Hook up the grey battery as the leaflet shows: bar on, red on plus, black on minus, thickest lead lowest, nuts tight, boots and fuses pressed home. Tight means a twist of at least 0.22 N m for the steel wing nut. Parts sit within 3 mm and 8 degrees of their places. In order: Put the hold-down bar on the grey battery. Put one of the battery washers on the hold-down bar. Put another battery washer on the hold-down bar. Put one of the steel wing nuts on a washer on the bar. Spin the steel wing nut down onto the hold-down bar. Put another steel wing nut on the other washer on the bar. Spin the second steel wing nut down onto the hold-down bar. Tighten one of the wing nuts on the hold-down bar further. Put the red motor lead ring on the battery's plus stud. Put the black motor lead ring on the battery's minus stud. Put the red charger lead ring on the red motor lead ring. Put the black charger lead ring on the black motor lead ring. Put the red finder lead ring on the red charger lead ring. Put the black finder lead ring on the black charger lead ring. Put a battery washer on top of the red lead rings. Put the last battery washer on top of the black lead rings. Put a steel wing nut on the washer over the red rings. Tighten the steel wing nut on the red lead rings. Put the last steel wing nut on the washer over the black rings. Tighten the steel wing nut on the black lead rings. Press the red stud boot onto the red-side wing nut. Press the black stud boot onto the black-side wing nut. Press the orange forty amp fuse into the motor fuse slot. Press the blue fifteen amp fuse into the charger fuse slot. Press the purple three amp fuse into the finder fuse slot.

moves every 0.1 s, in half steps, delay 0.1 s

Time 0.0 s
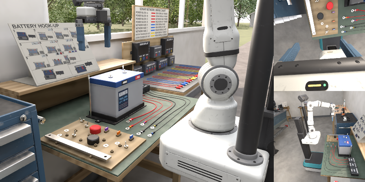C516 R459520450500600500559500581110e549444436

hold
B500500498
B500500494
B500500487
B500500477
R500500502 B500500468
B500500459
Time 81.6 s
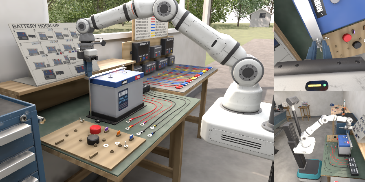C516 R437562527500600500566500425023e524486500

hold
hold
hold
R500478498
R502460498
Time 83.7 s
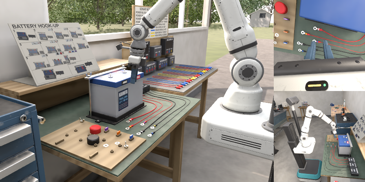C516 R493571515488599508506493600020e564452488

R508592502516398496500
R498598504516402496500
R492592506516412496500
R488580508514426496500
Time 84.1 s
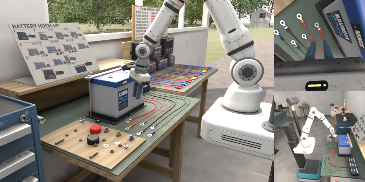C516 R494589515485598509444484581020e555457492

R484568512508452498500
R480558513504478498500
R482542511
R486526508500498502500
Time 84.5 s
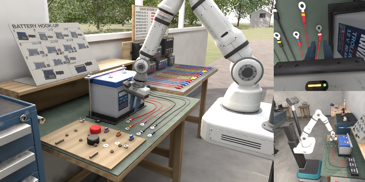C516 R490606518484598510417481553020e541467497

R494512506500500502500
hold
R500500500
hold
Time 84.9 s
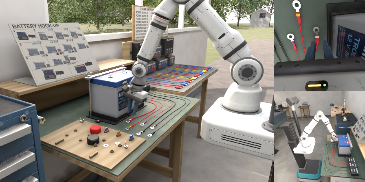C516 R488608519483598510417480552020e540469498

R500502500
R500512500
R502524500498500498500
R502532500
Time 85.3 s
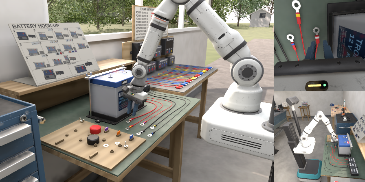C516 R489611518484598509417481553020e538471499

R502532500
R502526498
R500514500
R500506500
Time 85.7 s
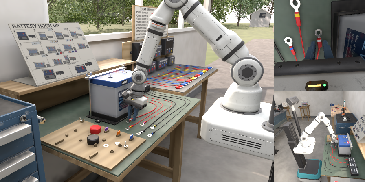C516 R489616518484598509417482553020e534474500

hold
R500502500498500500480
hold
hold
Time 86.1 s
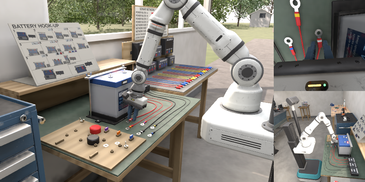C516 R489616518484598508417482553016e534474500

hold
hold
hold
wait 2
R506486496
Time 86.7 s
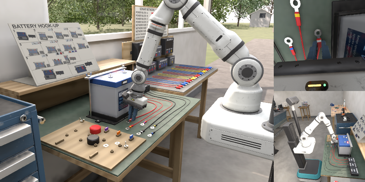C516 R489616518484598508417482553012e534474500

R514464492
R522428487498510500500
R525396483496522500500
R522380485492536500500
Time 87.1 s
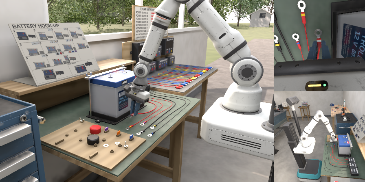C516 R492605516484598508420482557011e540468498

R516374490490546498500
R510372498490552496500
R506372506490556496500
R501378526488560496500
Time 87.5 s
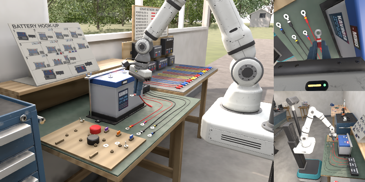C516 R496575515488599506449488585011e565452489

R497386550488566496500
R486408578490568494500
R479430599492568494500
R473456613492562494500
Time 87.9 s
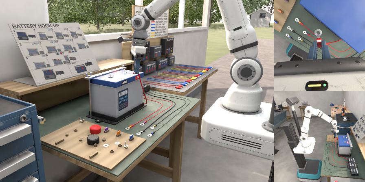C516 R493554530494600503495497600011e569450492

R470474617494556494500
R473490609498548496500
R477500593498540496500
R486518564500528498500
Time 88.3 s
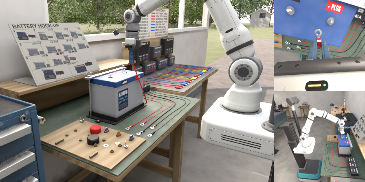C516 R488551553499600500531500595011e560458505

R491536540500516498500
R495536518
R498526504
R500512500
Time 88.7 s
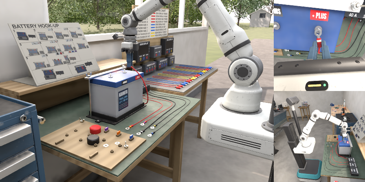C516 R487557559500600500538500592011e556461509

R500504498
hold
hold
R502500500
hold
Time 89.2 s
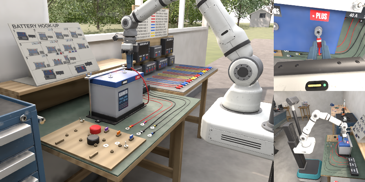C516 R486558558500600500538500593011e556461509

hold
R500502500
R500506500
R500508500
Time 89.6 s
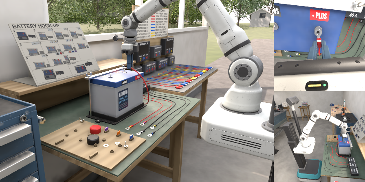C516 R487559558500600500538500593011e555461509

R500510500
R500510500
R500510500
R500510500
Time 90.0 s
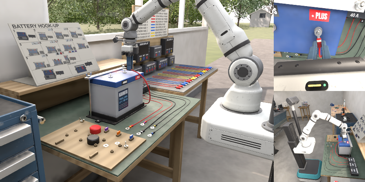C516 R487561558500600500538500593011e555462510

R500510500
R500510500
R500510500
R500510500
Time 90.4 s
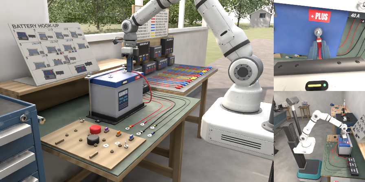C516 R487563558500600500538500593011e554463510

R500508500
hold
hold
R502502500500500500500
R500502500500500500529
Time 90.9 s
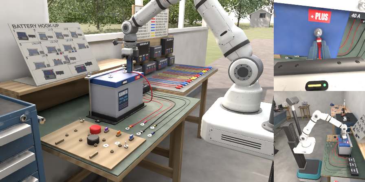C516 R487564558499600501538500593011e554463510

R500500500
hold
hold
hold
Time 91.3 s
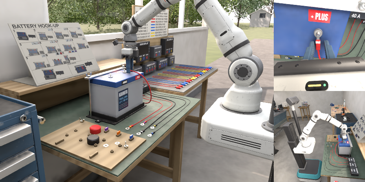C516 R486564558499600501538500593035e554463510

hold
hold
hold
hold
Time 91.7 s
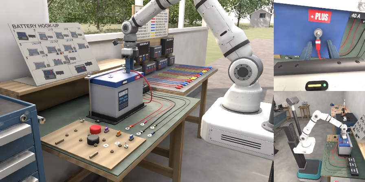C516 R486564558499600500538500593040e554463510

R502478500
R502456496
R505430478500492500500
R509416454500480500480
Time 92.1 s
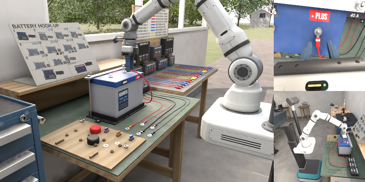C516 R487558558499600500537500593040e557460508

R516422420500468500500
R523442393500458500500
R526468377500454500500
R526492373500452500500
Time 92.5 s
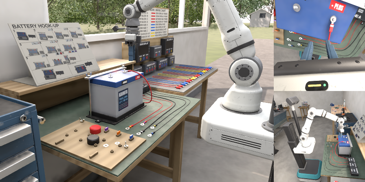C516 R491544539499600501512499599025e568451494

R526526379498448500500
R523558389498446498500
R519586403498450498500
R516602416500456500500
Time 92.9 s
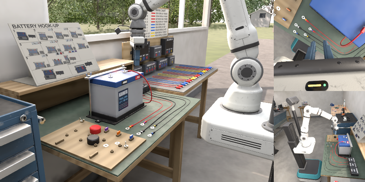C516 R496551514499600501474499597020e572448486

R516612428500460500500
R516616434498460500500
R514620438498458500500
R512618442500458500500
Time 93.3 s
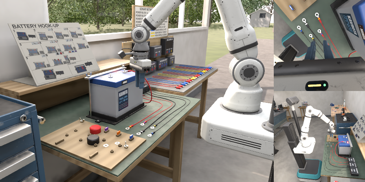C516 R499576499500600500446500584020e561453484

R512610446500460500500
R511598454500466502500
R507584468498476502500
R505568482498486500500
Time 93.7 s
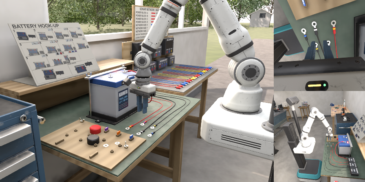C516 R501599488499600500425499566020e546461482

R502548492
R500530496
R500512500
hold
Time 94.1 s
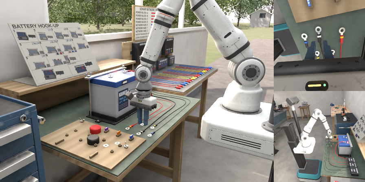C516 R501608486500600500422500563020e540465482

hold
hold
R500514500500498500500
R500528500500496500500
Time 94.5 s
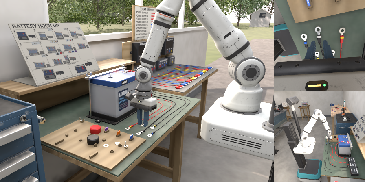C516 R501609486499600500422500563020e539466482

R500534498500496500500
R500532498
R500524500500498500500
R500514500
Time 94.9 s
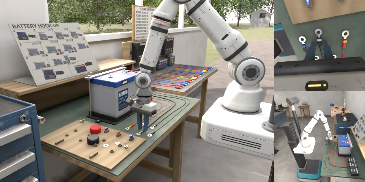C516 R501615486500600500421500561020e535470483

R500506500
hold
hold
R500500500500500500480
hold
